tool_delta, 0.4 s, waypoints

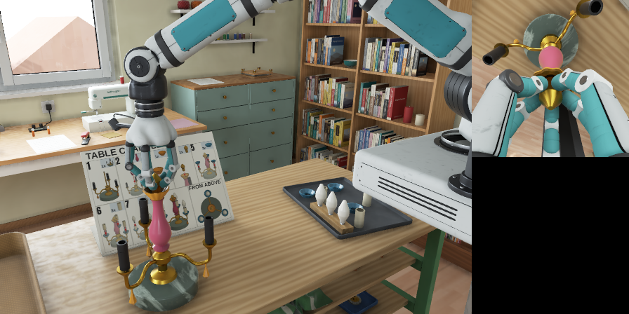R -180 339 788, 0 100 0, 98 0 21, 22, tips 0 -19 146, 17 -8 146, 13 14 146, -10 16 146, -18 -5 146. Base. Camera 628, 0 34 94, 100 1 0

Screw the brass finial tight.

R500501500500500515485t500513493i483512489m482489489r504481490l519499490 B500500500
